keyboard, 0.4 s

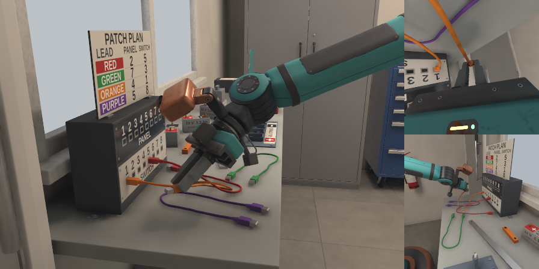R -44 269 619, -65 61 -45, 57 -1 -82, 14. Camera 349, -1 27 96, 100 2 0

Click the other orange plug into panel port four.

> a9 r28 w47 e16 x14
